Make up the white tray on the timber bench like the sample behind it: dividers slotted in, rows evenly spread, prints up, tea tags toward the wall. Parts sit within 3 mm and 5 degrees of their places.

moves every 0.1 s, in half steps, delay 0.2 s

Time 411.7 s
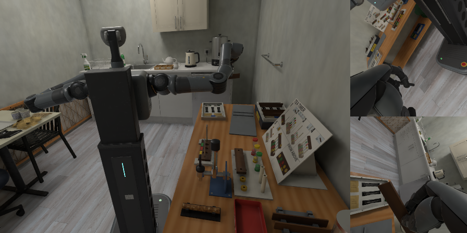C523 R596583602534592519451500587000t517539623i524555625m506554624r486543556e554568501 L362622595496594534407485533025t518482607i527425609m506456575r487460567e299585515

hold
hold
hold
R498504501500502500500 B500500500
R487532501500508500500
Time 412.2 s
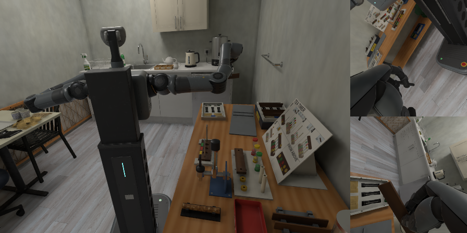C523 R596583603533592519451500587000t517539623i524555625m506554624r486543556e554568502 L362622595496594534407485533025t518482607i527425609m506456575r487460567e299585514

R474564500500516500500
R463592500500526500500
R455608502500530500500e488524451
R450614504501532502500e487516455
R448614505501532502500e489518470
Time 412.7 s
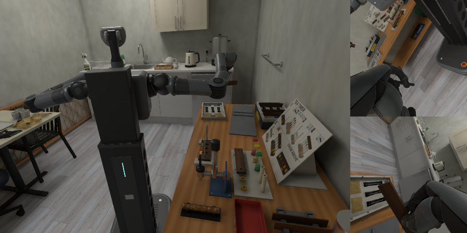C523 R589601603536592513467500594000t517539623i524555625m506554624r486543556e552574493 L362622595496594534407485533025t518482607i527425609m506456575r487460567e299585514

R448614505501532502500
R450616506500532500500
R452614505500532500500
R453606507503530501500
R460586508503524501500t503524489
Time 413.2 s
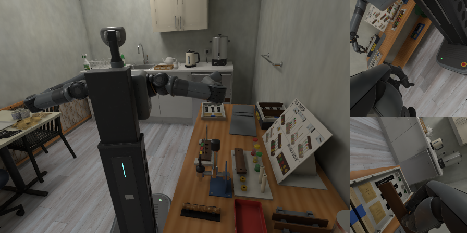C523 R575632604538592501496501600000t517539623i524555625m506554624r486543556e550580490 L362622595496594534407485533025t518482607i527425609m506456575r487460567e299585514

R472562505502518499500
R487532501500510500500
hold
R500500500500500500500
hold
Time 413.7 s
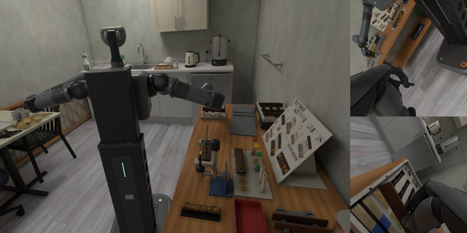C523 R568646605538593497509500600000t517539623i524555625m506554625r486543556e549589493 L362622595496594534407485533025t518482607i527425609m506456575r487460567e299585514

hold
R498504501502498499500
R497508503503496497500
R497510503505496496500
R497510503505496496500
R499510503
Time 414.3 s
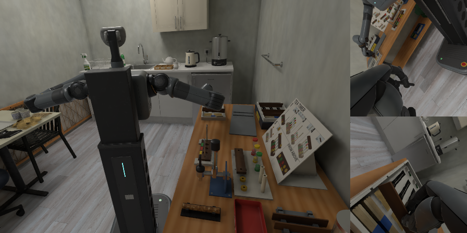C523 R568648605540592499507497600000t517539623i524555625m506554625r486543556e548590493 L362622595496594533407485533025t518482607i527425609m506456575r487460567e299585514

R501510502
R500510500
R499510498
R500508500
R502508499
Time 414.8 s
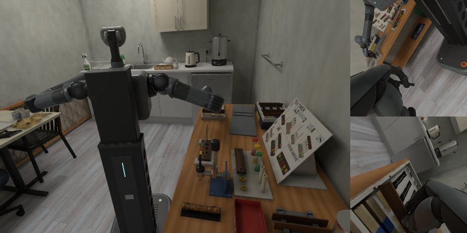C523 R567650606541591501506496600000t517539623i524555625m506554625r486543556e547592492 L362622595496594533407485533025t518482607i527425609m506456575r487460567e299585514

R502508499
R502506499
R500506500499500498500
R500508500498500496500
R500512500500500496500
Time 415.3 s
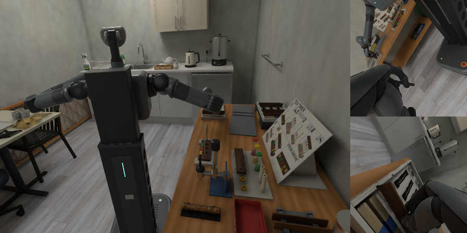C523 R568652606541591501506496600000t517539623i524555625m506554625r486543556e547593493 L361622595496594533407485533025t518482607i527425609m506456575r487460567e299585514

R500516500499500494500
R500518500
R500516500499500498500
R500508500
hold
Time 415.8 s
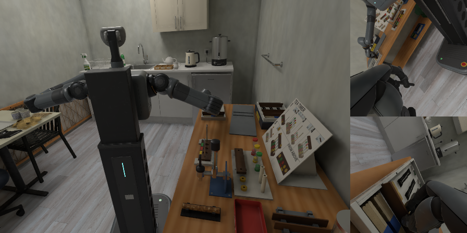C523 R567656606545590500506497600000t517539623i524555625m506554625r486543556e546596493 L361622595496594533407485533025t518482607i527425609m506456575r487460567e299585514

hold
Rt502512496i499492497m500494497
Rt500499500i500499500m500499500
Ri500501500m500501500
Rt500499500i500502500m500502500
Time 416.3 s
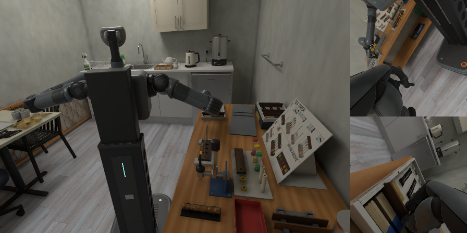C523 R567656606545589500506497600002t517537624i524555625m506554625r486543556e546596493 L361622595496594533407485533025t518482607i527425609m506456575r487460567e299585514

Rt500499500i500502500m500503500
Rt500498500i500503500m500503500
Rt500494500i501506500m500507500r500499504
Rt500495500m500505500r500497506
Rt500497500r500497507
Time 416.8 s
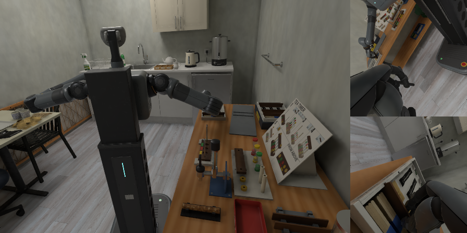C523 R567657606545590500506497600009t517534624i525559625m506559625r486543557e546596493 L362622595496594533407485533025t518482607i527425609m506456575r487460567e299585514

Rm500501500r500499505
Rr500500504
Rr500500503
R500492500r500500502
R500480500
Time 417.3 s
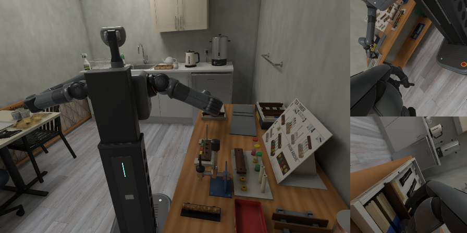C523 R567656606545590500506497600015t516531623i525563625m506562625r487540566e546596493 L362622595496594533407485533025t518482607i527425609m506456575r487460567e299585514

R508464499
R524448501
R542434502
R561424505498502501500
R571422504
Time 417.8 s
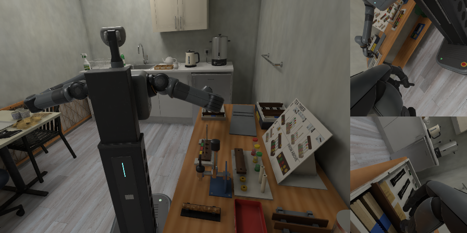C523 R572645606544590500506497600015t516531624i525563625m506562625r487540566e548590493 L361622595496594533407485533025t518482607i527425609m506456575r487460567e299585514

R576420505498502501500
R574420505498502501500
R574420505498504501500
R572420506498504501500
R570422507498502501500
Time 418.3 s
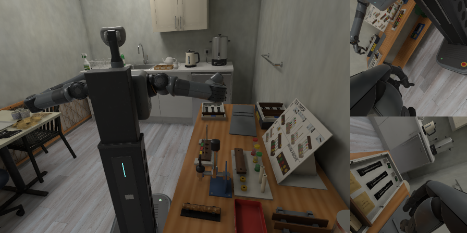C523 R593624607543590498508499600015t516531624i525563625m506562625r487540566e552578496 L362622595496594534407485533025t518482607i527425609m506456575r487460567e299585514

R561434505498502501500e507466525
R545452503498502501500e504470520
R528470503
R512486502
R503496501500500500500
